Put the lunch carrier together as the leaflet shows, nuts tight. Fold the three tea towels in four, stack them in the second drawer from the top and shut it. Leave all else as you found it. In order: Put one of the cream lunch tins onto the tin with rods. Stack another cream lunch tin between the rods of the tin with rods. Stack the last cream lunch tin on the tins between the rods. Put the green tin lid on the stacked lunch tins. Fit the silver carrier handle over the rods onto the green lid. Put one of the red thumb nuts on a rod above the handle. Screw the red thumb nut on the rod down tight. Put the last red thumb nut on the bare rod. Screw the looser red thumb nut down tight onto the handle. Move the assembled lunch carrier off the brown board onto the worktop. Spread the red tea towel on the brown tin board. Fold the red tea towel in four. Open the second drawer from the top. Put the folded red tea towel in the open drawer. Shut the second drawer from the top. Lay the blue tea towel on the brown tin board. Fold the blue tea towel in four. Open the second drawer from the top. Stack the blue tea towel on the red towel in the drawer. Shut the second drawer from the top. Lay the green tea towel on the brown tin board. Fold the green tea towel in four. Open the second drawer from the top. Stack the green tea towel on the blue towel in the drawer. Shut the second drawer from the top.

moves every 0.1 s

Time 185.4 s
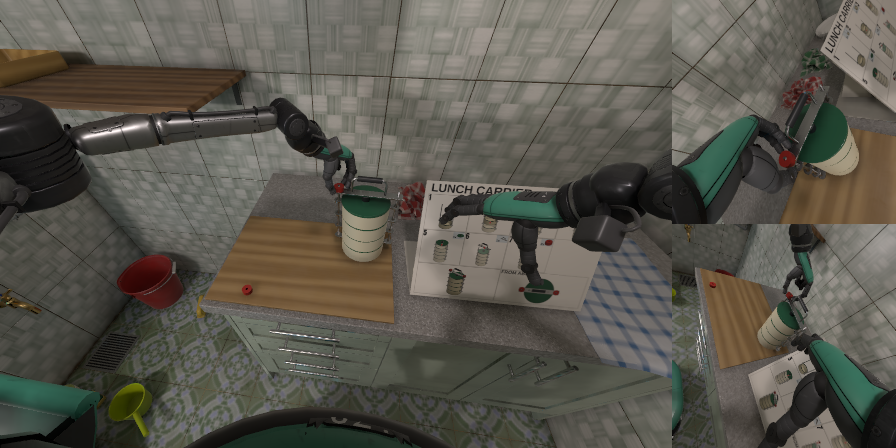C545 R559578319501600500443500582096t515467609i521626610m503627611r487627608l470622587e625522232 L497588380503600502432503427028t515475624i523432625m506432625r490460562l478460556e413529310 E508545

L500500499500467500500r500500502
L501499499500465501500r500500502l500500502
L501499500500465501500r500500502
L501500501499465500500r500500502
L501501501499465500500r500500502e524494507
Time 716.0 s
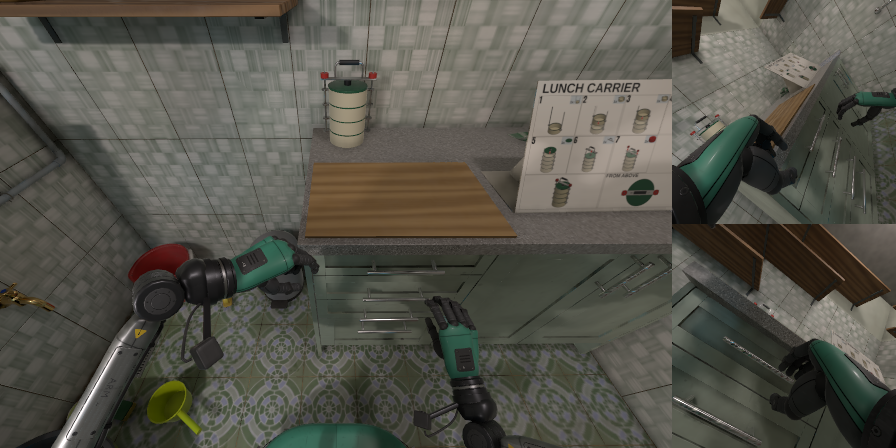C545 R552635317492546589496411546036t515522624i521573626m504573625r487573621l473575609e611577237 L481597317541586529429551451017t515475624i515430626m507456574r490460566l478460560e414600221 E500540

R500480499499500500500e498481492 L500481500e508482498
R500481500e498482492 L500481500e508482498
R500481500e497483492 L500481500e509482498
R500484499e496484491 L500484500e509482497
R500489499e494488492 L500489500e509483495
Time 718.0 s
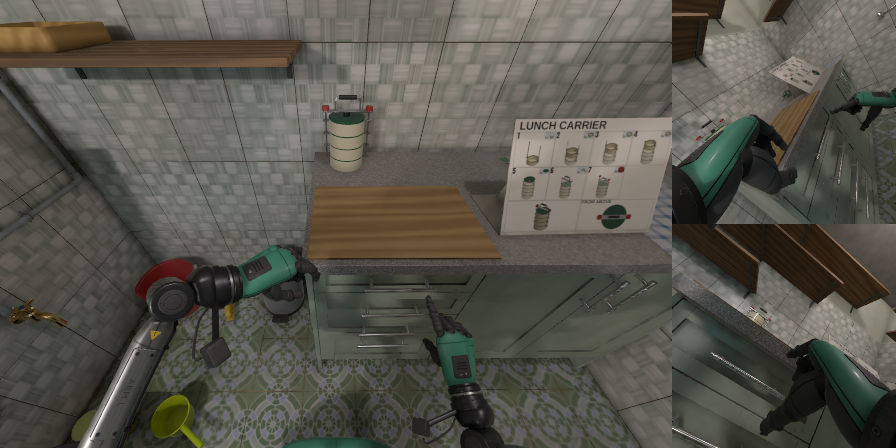C542 R552639321492547588496412546071t515488623i515606624m506544574r490539570l479538564e608580235 L481601321541587528429550450017t515475624i515430626m507456574r490460566l478460560e420602223 E500540

R500500501499501500500r500500498l501500498
R500502504497503500500r500500498
R500504508495505501500r500500498l500500498e496505496
R501506511493507501500e494507493
R501508513490508501500r500501499e492509491
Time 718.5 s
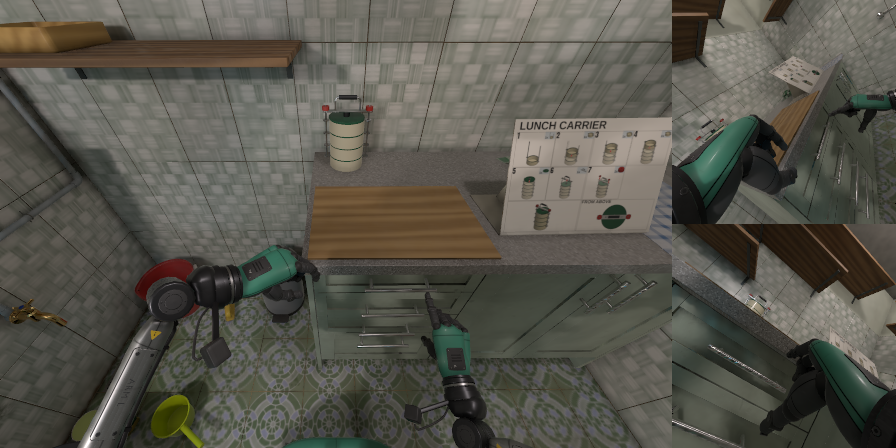C542 R553641325499554584501416554071t515488623i515606624m506544574r490539567l479538561e607582234 L481601321541587528429550450017t515475624i515430626m507456574r490460566l478460560e420602223 E500540

R502510514487509502500r500501499l500501499e490510490
R502512514485510504500e488512488
R502513513483510506500e486513486
R502512511482508508500l500500499e485513483
R499510508482505510500e484511481
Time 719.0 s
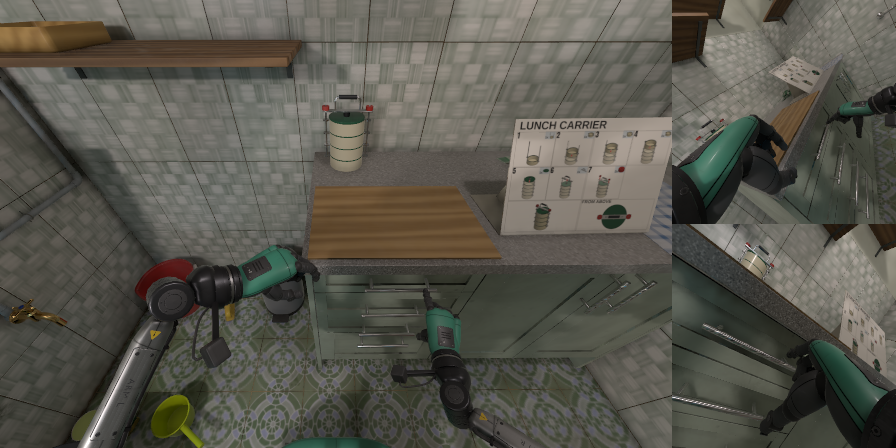C542 R554649331504577564519437575071t515488623i515606624m506544574r490540566l479539560e600588227 L481601321541587528429550450017t515475624i515430626m507456574r490460566l478460560e420602223 E500540

R485509504482495509500e485510484
R468503500484484507500e488507487
R464495495489478506500e490504485
R469485492497476506500e492501481
R476475492505476506500e493500479
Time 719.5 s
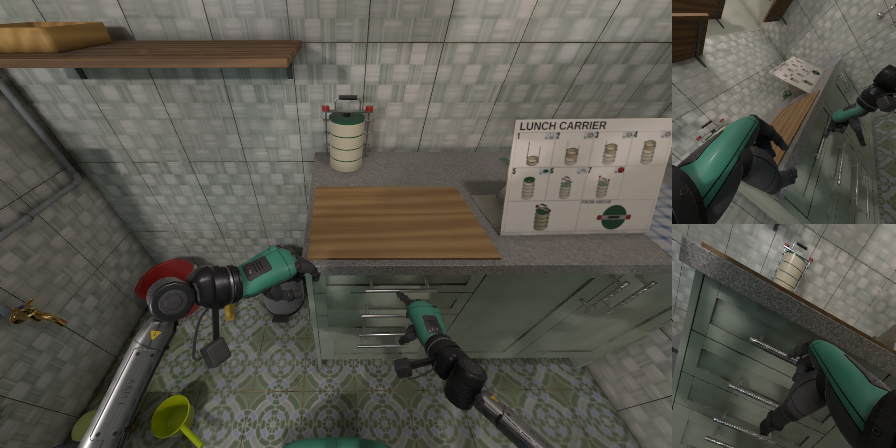C542 R540648329479587545502455589071t515488623i515606624m506544574r490540566l479539560e594591218 L481601321541587528429550450017t515475624i515430626m507456574r490460566l478460560e420602223 E500540

R483464495512479506500e493499479
R491454498518484506500e493498479
R500449500523489505500e493497480
R509448501525493504500e493497481
R517447501526498502500e493497483
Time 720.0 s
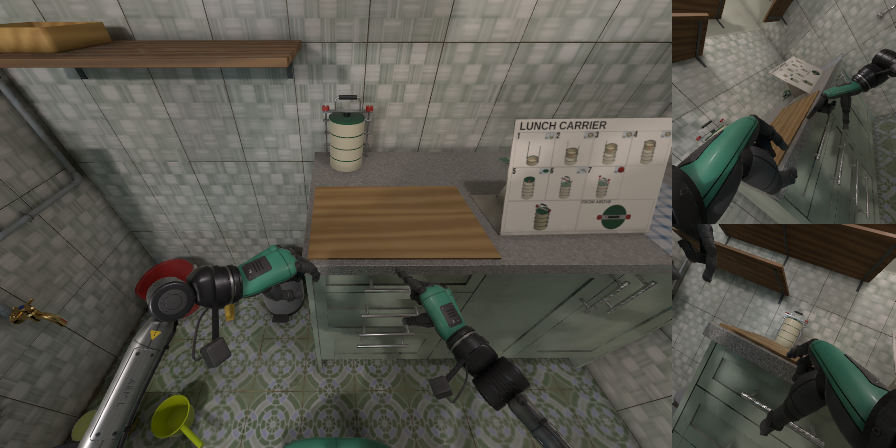C542 R536623329459566563485427567071t515488623i515606624m506544574r490540566l479539560e590590207 L481601321541587528429550450017t515475624i515430626m507456574r490460566l478460560e420602223 E500540

R520451499525502501500e494497484
R523456498523505501500e495497486
R523462497520506500500e495497489
R520470497516506499500e495497491
R515478498512505499500e496498494
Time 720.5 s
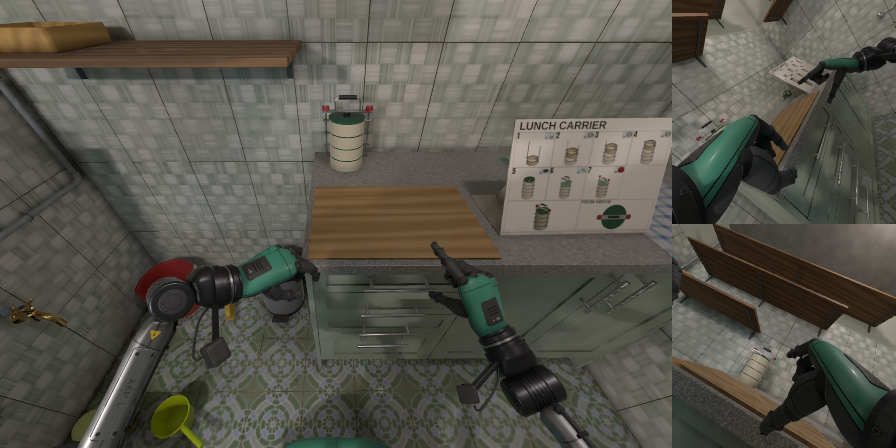C542 R548598328465535587488406533071t515488623i515606624m506544574r490540566l479539560e588588200 L481601321541587529429550450017t515475624i515430626m507456574r490460566l478460560e420602223 E500540

R510488499507504500500e498500497
R504495499e499501499
Re499501499
hold
hold
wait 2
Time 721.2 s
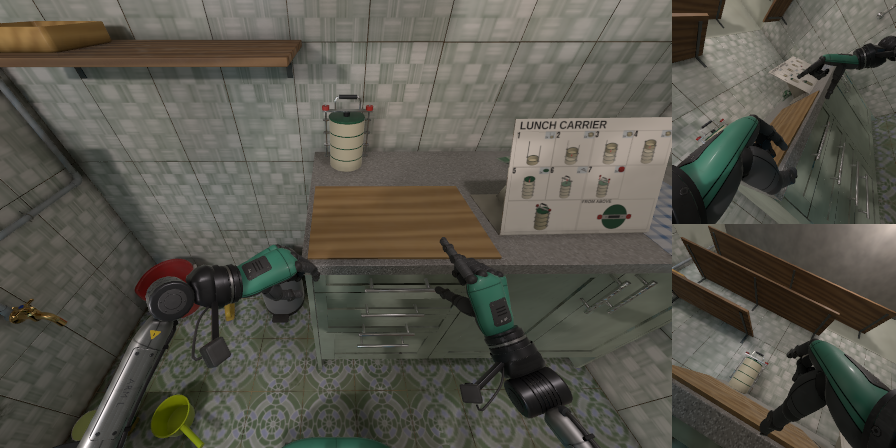C542 R550596328467531589489405529071t515488623i515606624m506544574r490540566l479539560e587587199 L481600321541587528429550450017t515475624i515430626m507456574r490460566l478460560e420602223 E500540

hold
L502499499501501500500
L505498496502503499500
L507497493503506498500
L510496491504508497500
L512495489505510496500
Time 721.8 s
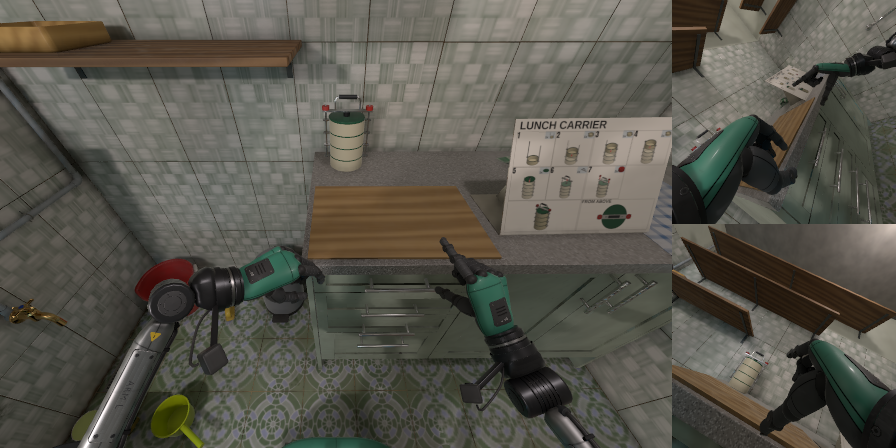C542 R550596328467531589489405529071t515488623i515606624m506544574r490540566l479539560e587587199 L485599318546584529427554458017t515475624i515430626m507456574r490460566l478460560e420602223 E500540

L514493487506512495500
L515491485507513494500
L516489483509514492500e495498499
L516487481511515490500e494497499
L515484480511515488500e494497499
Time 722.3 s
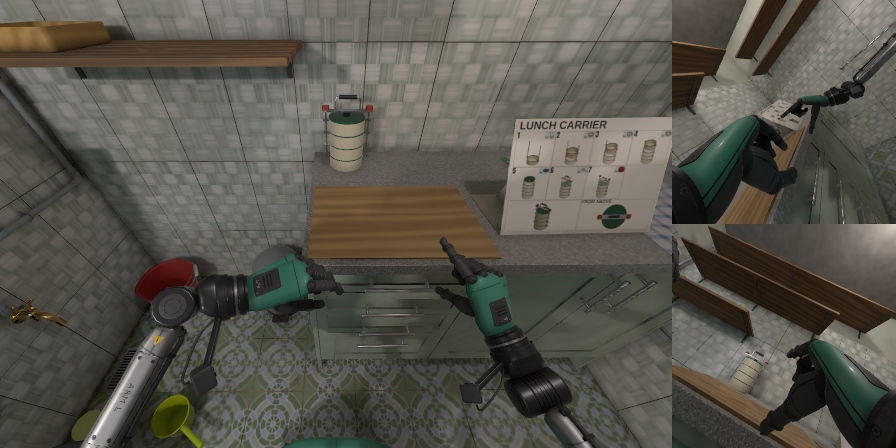C542 R550596328467531589489405529071t515488623i515606624m506544574r490540566l479539560e587587199 L494594310562573528428567486017t515475624i515430626m507456574r490460566l478460560e417601222 E500540

L514481480512514487500e494497498
L513479480513512485500e494497498
L511476481513511482500e494498498
L507473482513509480500e494498498
L503471485513506478500e493497498
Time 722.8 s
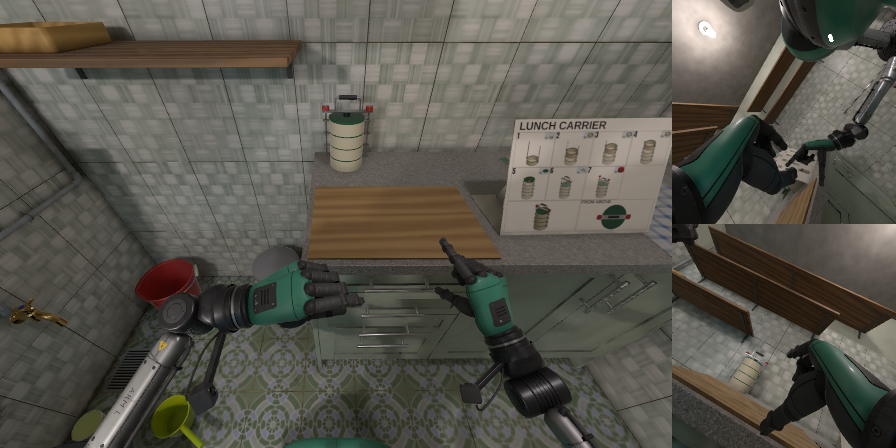C542 R550596328467531589489405529071t515488623i515606624m506544574r490540566l479539560e587588199 L501581299586544526450585518017t515475624i515430626m507456574r490460566l478460560e414599221 E500540

L499471489513503476500e493497498
L495471493511499476500e493497498
L491471497509495475500e493496497
L487472502507492475500e493496498
L484475507505489476500e493496498
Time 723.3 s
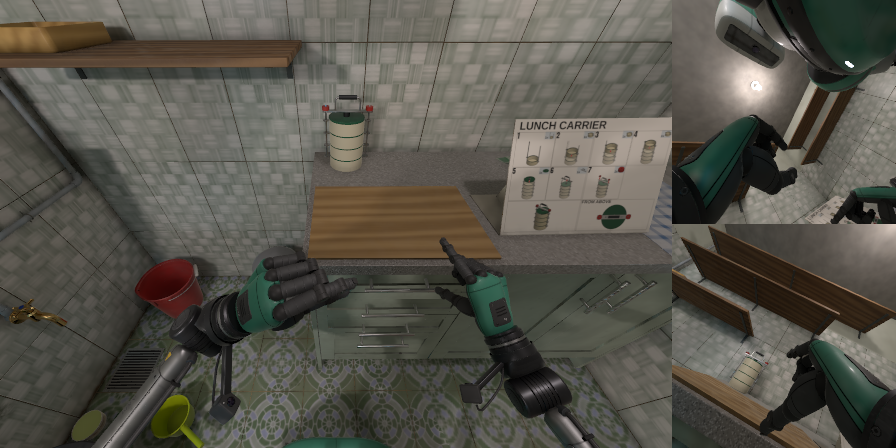C542 R550596328467531589489405529071t515488623i515606624m506544574r490540566l479539560e587588199 L498563297594498535489593535017t515475624i515430626m507456574r490460566l478460560e410597220 E500540

L481479512503486477500e494497498
L478481515501483478500e494496497
L477484517498480480500e495496497
L476488518496478482500e495497496
L476494519494477484500e496498496
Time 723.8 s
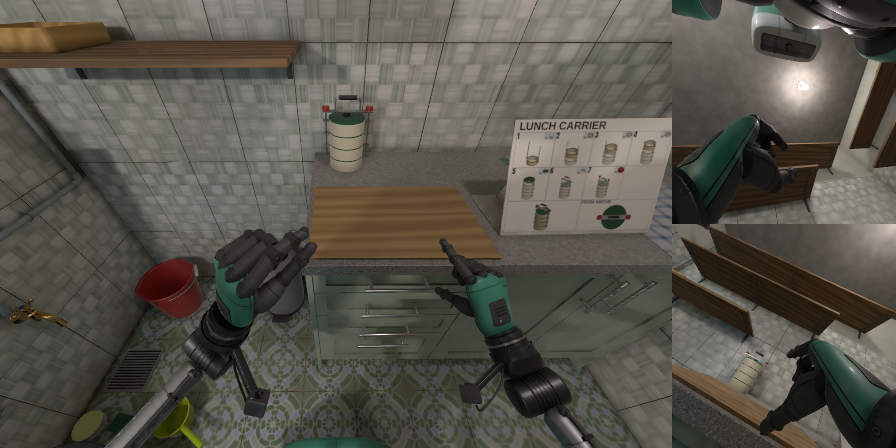C542 R550596328467531589489405529071t515488623i515606624m506544574r490540566l479539560e587588199 L485553306571467563512593536017t515475624i515430626m507456574r490460566l478460560e406595218 E500540

L476500521491477486500e497497497
L477506522488478489500e497497497
L479513521485478493500e497497496
L482519520483479496500e497498496
L485524519482481498500e497498497
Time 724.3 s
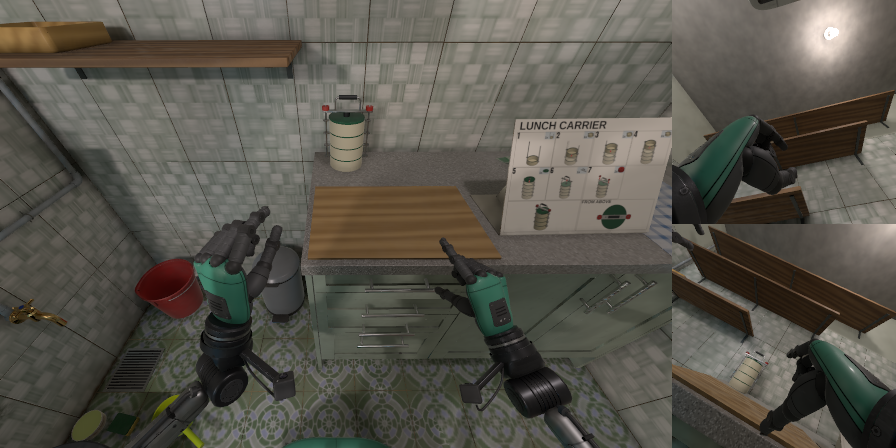C542 R550596328467531589489405529071t515488623i515606624m506544574r490540566l479539560e587588199 L472558318534476591515597520017t515475624i515430626m507456574r490460566l478460560e404593217 E500540

L487527516482484501500e498498497
L489529513482486503500e498497496
L492530510482488504500e498497497
L494530508482490504500e498498498
L497529505483492505500e498498498
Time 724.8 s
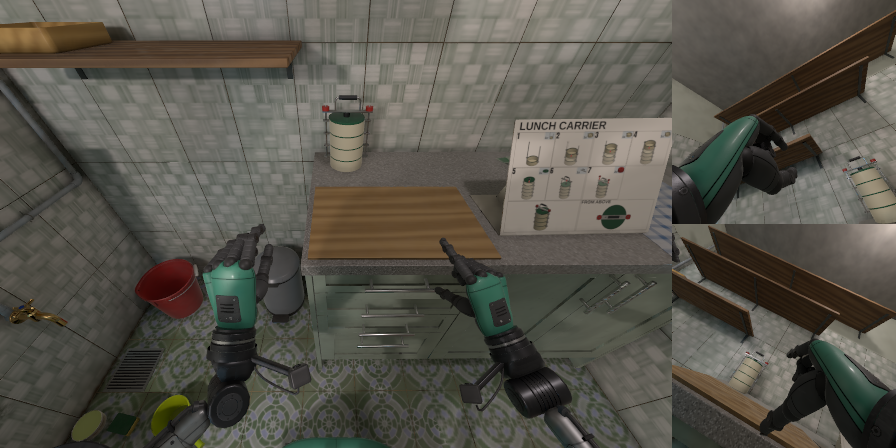C542 R550596328467531589489405529071t515488623i515606624m506544574r490540566l479539560e587588199 L466576325511508599509599491017t515475624i515430626m507456574r490460566l478460560e402592216 E500540

L498526503485494506500e498498498
L499523501487496505500e498498498
L499521500489497504500e499499498
L500516500491498504500e499499499
L501512499493498503500e499499499
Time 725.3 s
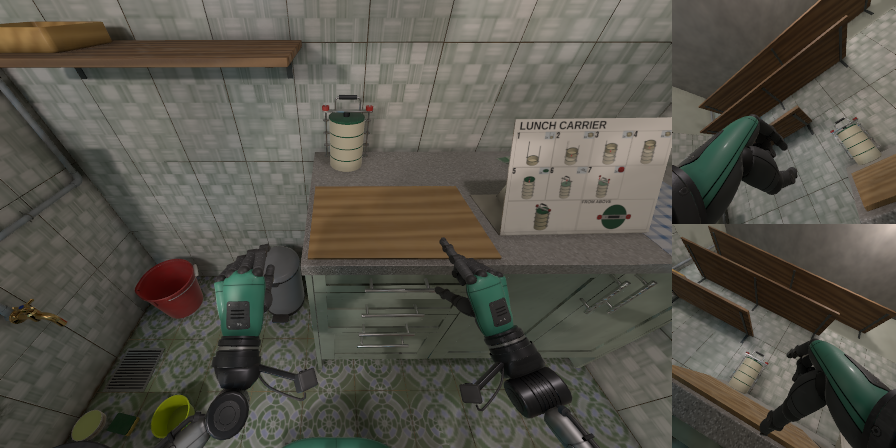C542 R550596328467531589489405529071t515488623i515606624m506544574r490540566l479539560e587588199 L465588325501530595502595470017t515475624i515430626m507456574r490460566l478460560e401591215 E500540

L501508499496499502500
L500504500498500501500
hold
hold
hold
E493501
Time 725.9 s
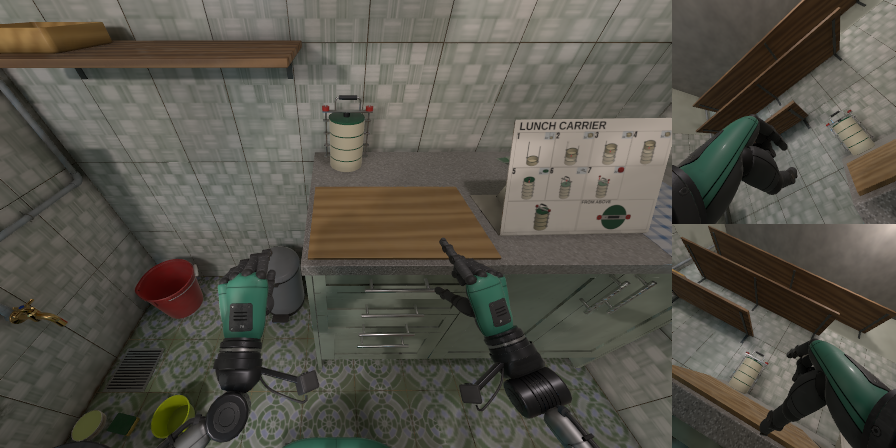C542 R550596328467531589489405529071t515488623i515606624m506544574r490540566l479539560e587588199 L465591325500534594500594466017t515475624i515430626m507456574r490460566l478460560e401591215 E500540

E473504
E450507
E439508
E450507
hold
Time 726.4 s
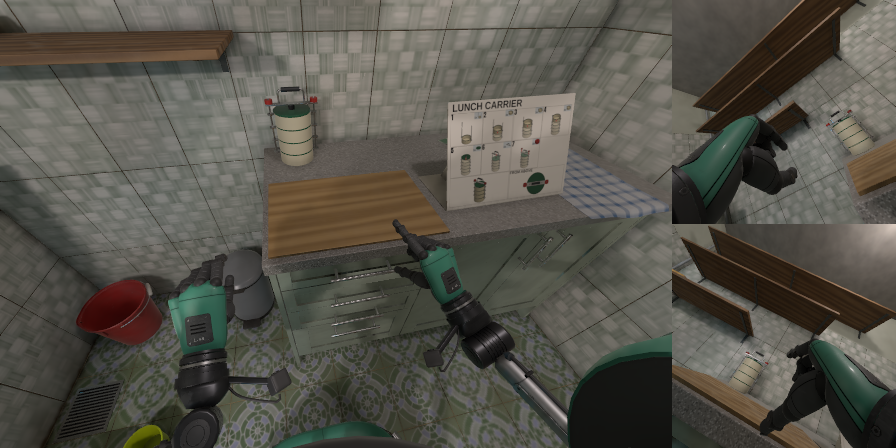C544 R528595337449531580483405526071t515488623i515606624m506544574r490540566l479539560e592587220 L445590316479534592508594467017t515475624i515430626m507456574r490460566l478460560e407590195 E488542

hold
hold
hold
hold
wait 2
B501497499
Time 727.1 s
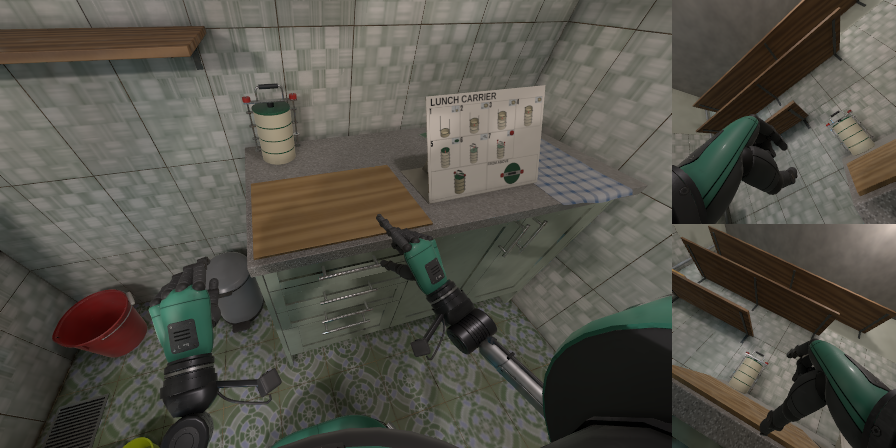C544 R523595339445531578482405526071t515488623i515606624m506544574r490540566l479539560e593587224 L442590314475534591509594467017t515475624i515430626m507456574r490460566l478460560e409590191 E485542

B502490497
B504481493
B506471490
B508463487
B510455485
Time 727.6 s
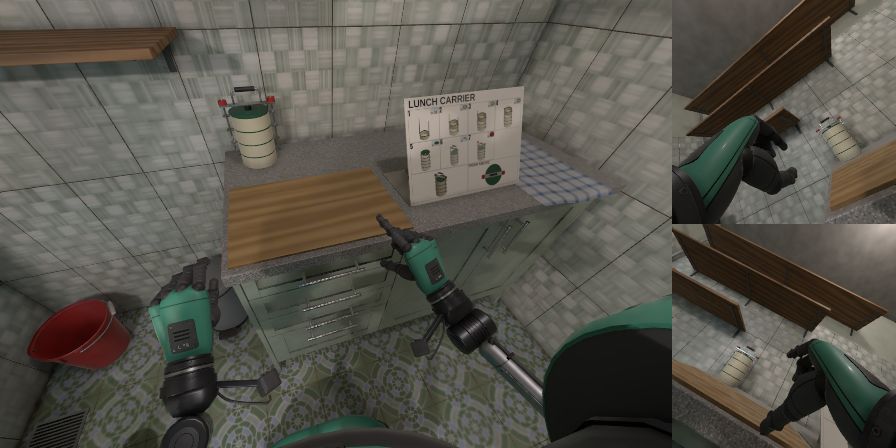C544 R523595339445531578482405525071t515488623i515606624m506544574r490540566l479539560e593587224 L442590314476534591509594467017t515475624i515430626m507456574r490460566l478460560e409590191 E485542

B511449483
R501500501 B511444481
B512441480
B513439479
B513437478
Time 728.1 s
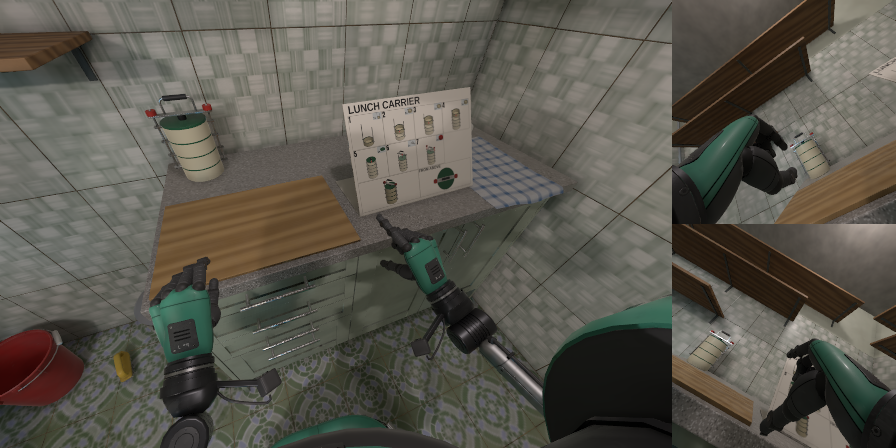C544 R523595339445531578482405526071t515488623i515606624m506544574r490540566l479539560e593587224 L442590314476534591509594467017t515475624i515430626m507456574r490460566l478460560e409590191 E485542

L500500500 B512437478
B512439479
B512443481
B511448482
B510453484
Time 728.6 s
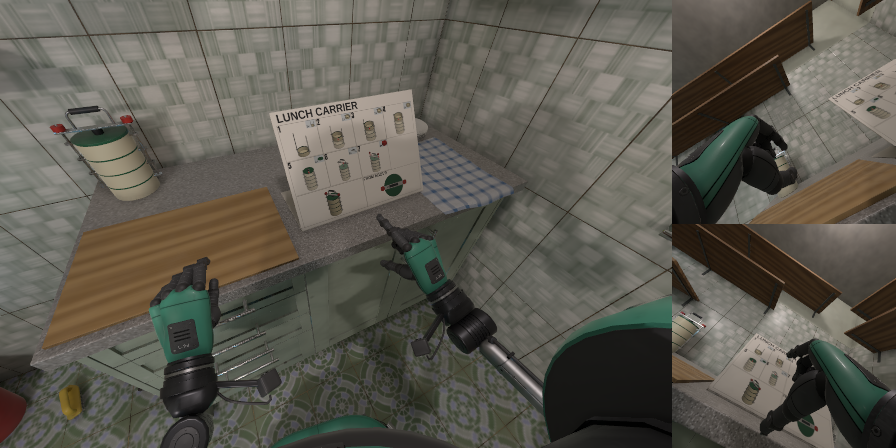C544 R523595339445531578482405526071t515488623i515606624m506544574r490540566l479539560e590587223 L442590314475534591509594467017t515475624i515430626m507456574r490460566l478460560e406590189 E485542

B509460486
B507468489
B505477492
B503486495
B502494497
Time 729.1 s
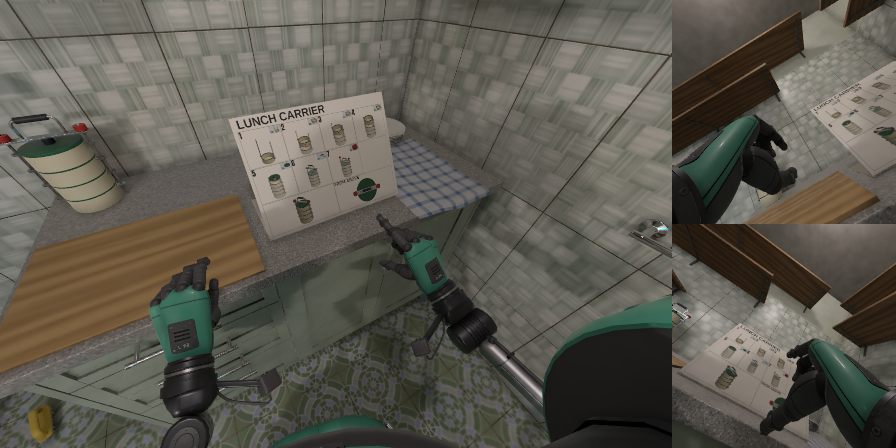C544 R523595339445531578482405526071t515488623i515606624m506544574r490540566l479539560e592587224 L442590314475534591509594467017t515475624i515430626m507456574r490460566l478460560e408590191 E485542

B504494496
B509486490
B516476483
B522467476
B527459470
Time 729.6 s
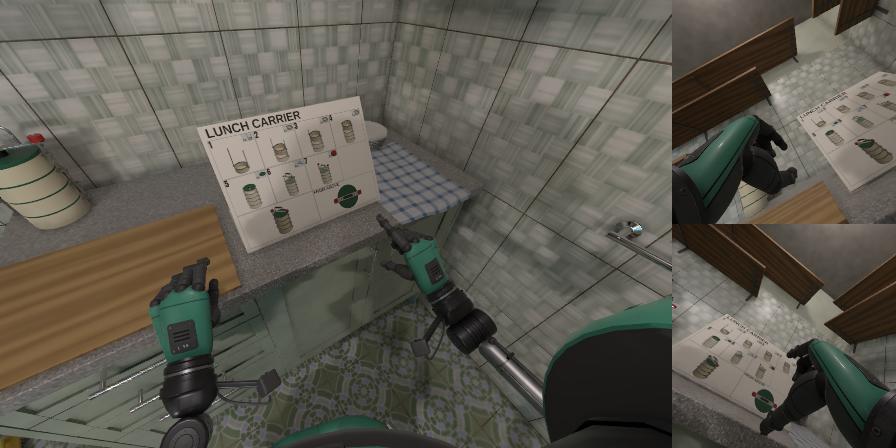C544 R523595339445531578482405525071t515488623i515606624m506544574r490540566l479539560e591587224 L442590314476534591509594467017t515475624i515430626m507456574r490460566l478460560e408590188 E485542

B531452465
B533448462
B535446460
B535444459
B535445460
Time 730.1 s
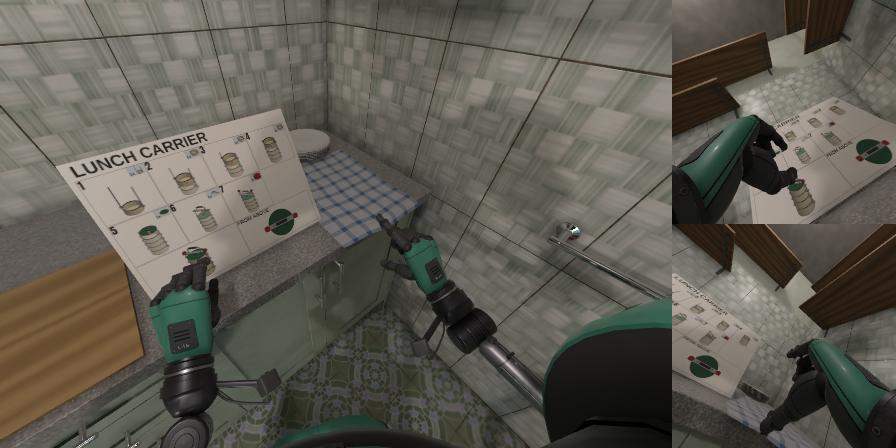C544 R523595339445531578482405526071t515488623i515606624m506544574r490540566l479539560e591587223 L442590314476534591509594467017t515475624i515430626m507456574r490460566l478460560e407590187 E485542

B534447461
B532452464
B528457469
B523465474
B517473480
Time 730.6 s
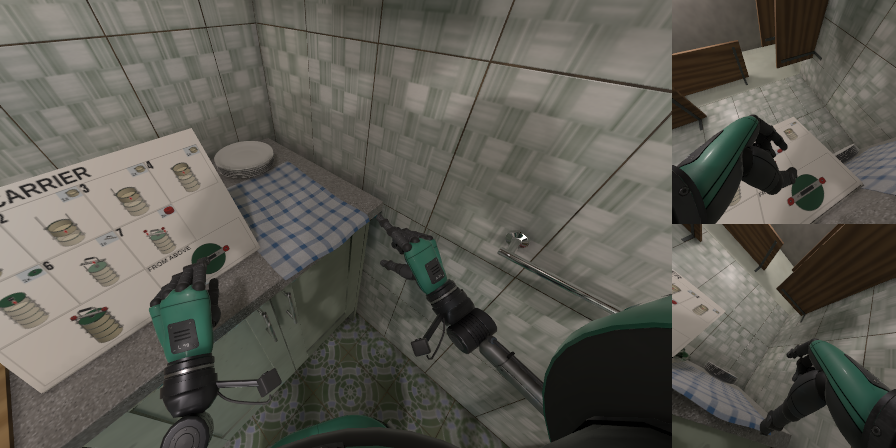C545 R523596339445531577482405526071t515488623i515606624m506544574r490540566l479539560e591587223 L442590314475534591509594467017t515475624i515430626m507456574r490460566l478460560e407590188 E485542

B512482486
hold
hold
hold
hold
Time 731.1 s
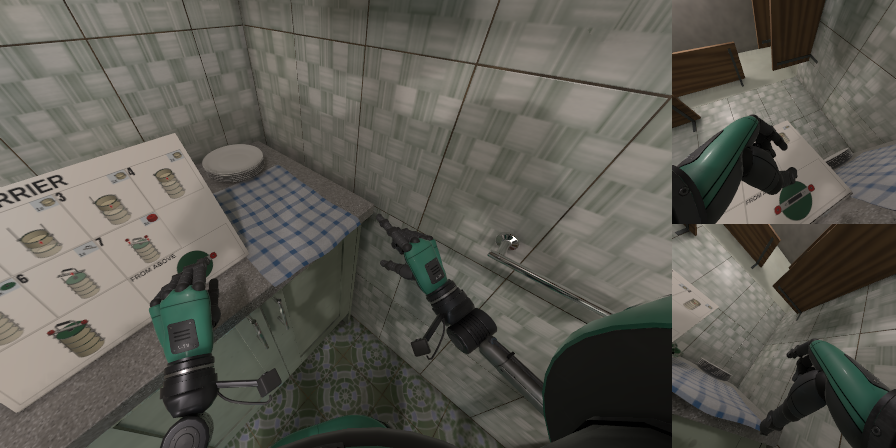C544 R523595339445531578482405525071t515488623i515606624m506544574r490540566l479539560e593587225 L442590314475534591509594467017t515475624i515430626m507456574r490460566l478460560e409590192 E485542

hold
hold
R501502503t500504501i500496501 L503501502499500500500
R499502503t500509501i500491501 L505502501499499499500t500501500
R497505506501499501500t500511501i500489501 L511505503497498499500
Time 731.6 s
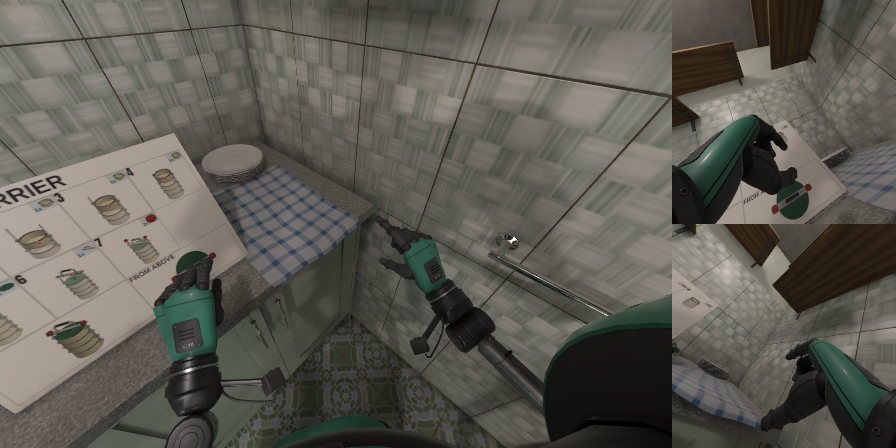C544 R523596340445531578482405525062t515494624i515599625m506544574r490540566l479539560e593587225 L443591314475536590510593466017t515476624i515430626m507456574r490460566l478460560e410591191 E485542

R498508510t500513500i500487500 L517507505496497499500t500502500i500499500
R498512515501499501500t500512500i500486500 L524509508495497499500
R498515519502499501500t500512500i500486500 L527510509494497498500i500498500
R497516520502498501500t500513500i500488500 L528511509493497498500
R497516520502498501500i500492500m500500499r500500499 L527512509493496498500t500502500i500498500
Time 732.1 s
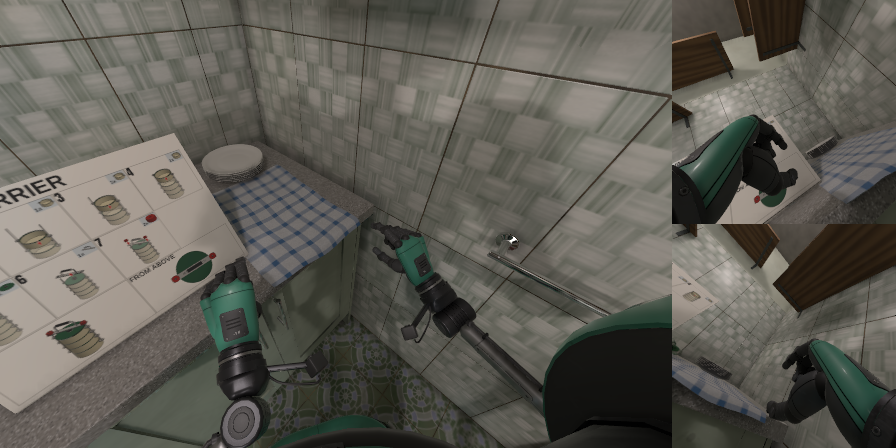C544 R522603349442527577484404522033t515513624i515579625m506544574r490540566l479539560e590592235 L457597318470546584515589457020t515477624i515429626m507456574r490460566l478460560e426599195 E485542

R497516520502499502500t500501500i500499500m499500500r499500500 L525513510493496497500
R496516521502499502500t500502500i500499500m500500501r499500500 L522514510492496497500e530508513
R496516521502498501500t500505500i500493500m501500500r500501500 L516516510493497497500e516506515
R497516521502498501500t501518497i502481497m501500497r500501498l500501498 L509517510495498498500e503504517
R497516521501499501500t500501500i499500500m500500499r501500500l501500500 L504517510496499498500e499503515
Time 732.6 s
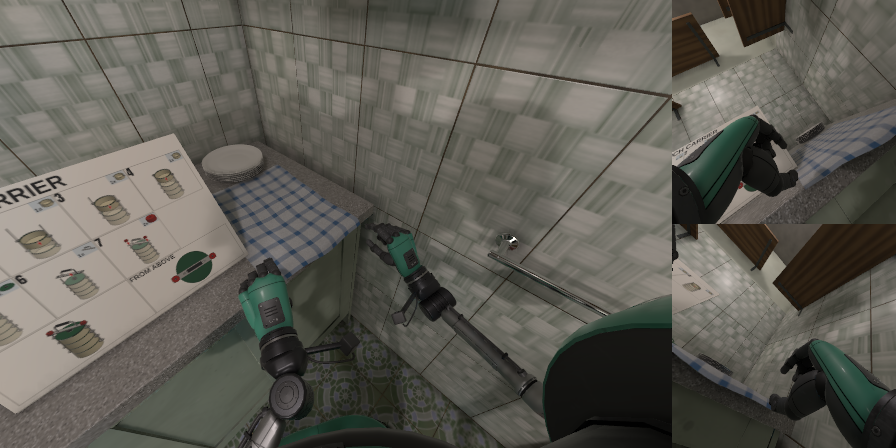C544 R520611359439522576486402517021t515520624i516570625m507544574r490541565l479539559e585596248 L465605323468555577521583449022t515479624i515428626m507456574r490460566l478460560e438603202 E485542

R496516521501499501500m499500501l500500501 L500517510496500498500e496503514
R496516520502499501500t499492501 L498518510495500498500e493502515
R497515519502499501500i500504500m500500501r500500501 L498518509495499498500e496502512
R497513516501499501500i500501500 L498515508496499498500e500501509
R498510512501499501500 L498512507497499499500e497501509
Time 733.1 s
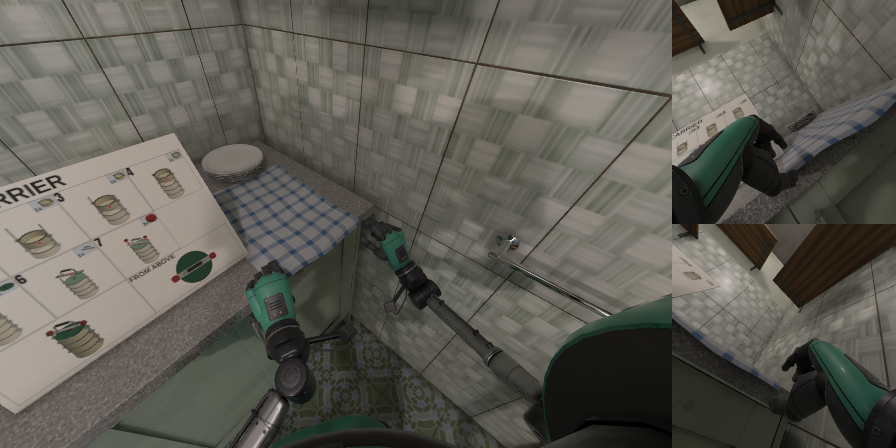C544 R518620370437518576489402514027t515518624i515576625m506543574r490540566l478539560e577598261 L464615328468563571526578443022t515479624i515428626m507456574r490460566l478460560e436604209 E485542

R499506508 L499508505498500499500e494500510
R500504505 L499505503e493500508
L500503501499500500500e496500504
hold
R500500500
R500500500
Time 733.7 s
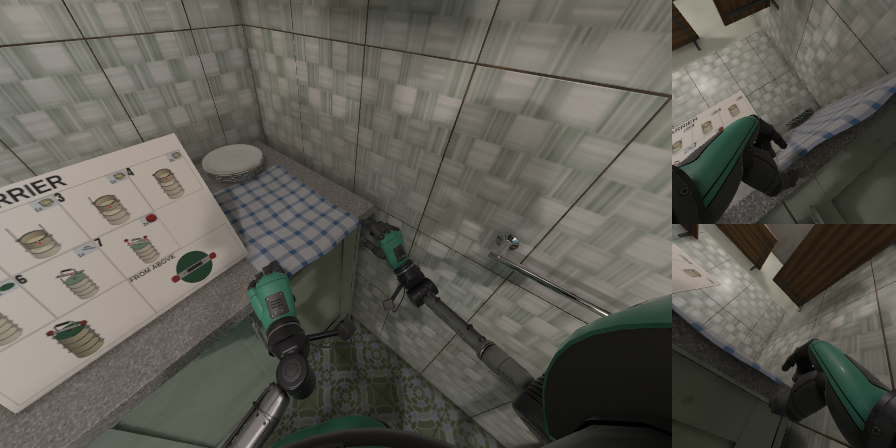C544 R518621372437517575489402514027t515517624i515576625m506543574r490540566l478539560e575598265 L464618330468564570526577441022t515479624i515428626m507456574r490460566l478460560e434604213 E485542

hold
hold
hold
R499500500
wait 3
L499500499
L499501499499500499500
L500503499498500499500
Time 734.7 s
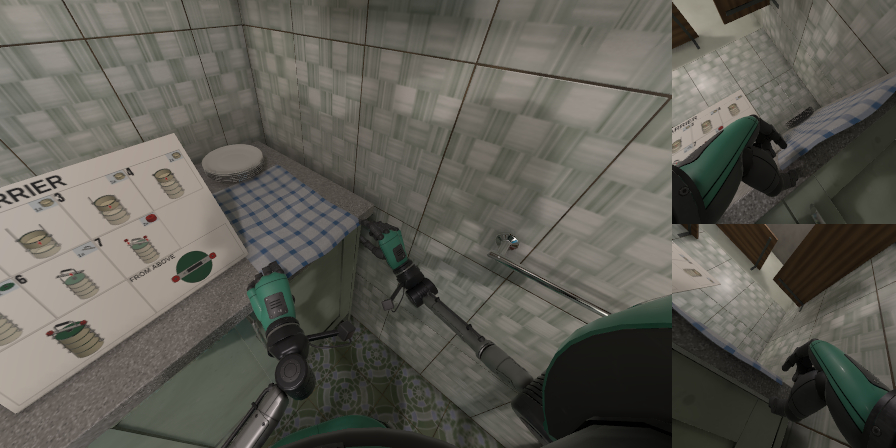C544 R518621372437518575489402514027t515517624i515576625m506543574r490540566l478539560e575599265 L464618329469565569527576440022t515479624i515428626m507456574r490460566l478460560e434604212 E485542

L500505498497500499500
L499505498497500499500
L499505498497500498500
L500504498497500499500
L500502499
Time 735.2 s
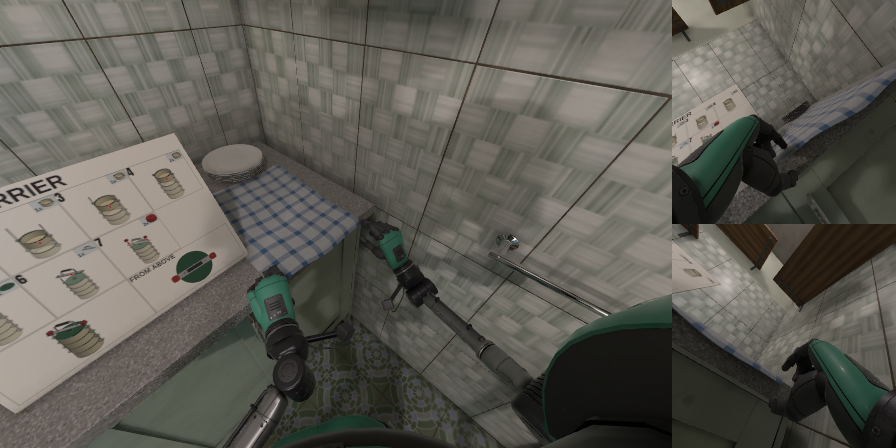C544 R518621372437518575489402514027t515517624i515576625m506543574r490540566l478539560e575599265 L464621328470569566528572437022t515479624i515428626m507456574r490460566l478460560e434604211 E485542

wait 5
L499500499
hold
hold
L500500500
hold
hold
hold
L500500500
L501501499
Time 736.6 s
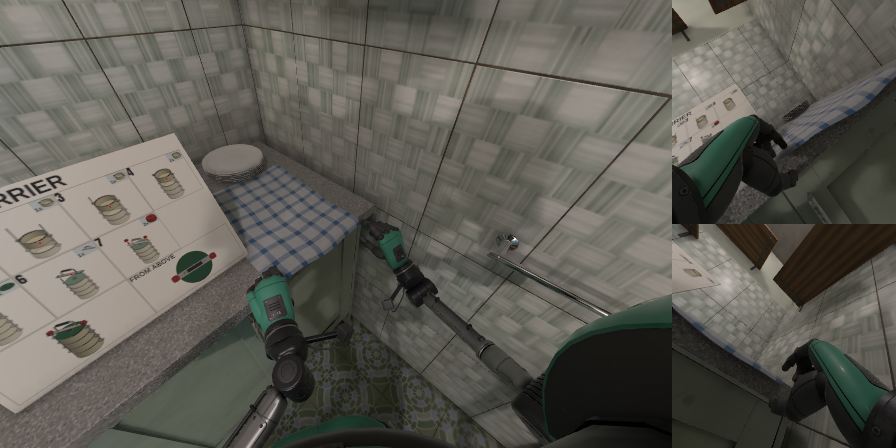C544 R518621372437518575489402514027t515517624i515576625m506543574r490540566l478539560e575599265 L464621328470569566528572437022t515479624i515427626m507456574r490460566l478460560e434604211 E485542

L502501498
L503501497
L504500496
L504500496i500502499
L505500496i500503499
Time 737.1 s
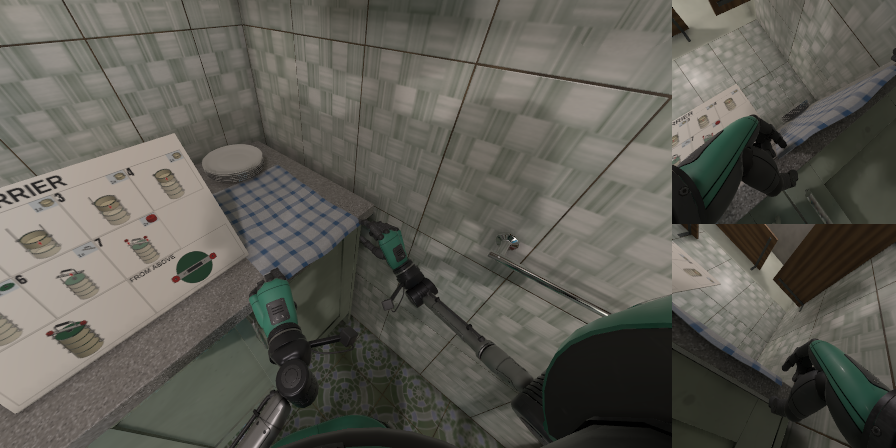C544 R518621372437518575489402514027t515517624i515576625m506543574r490540566l478539560e575599265 L465621326470569566528572437023t515479624i515426625m507456574r490460566l478460560e435604210 E485542

L504500496i500504499
L503500496
L502500497i500503500
hold
Li500504500
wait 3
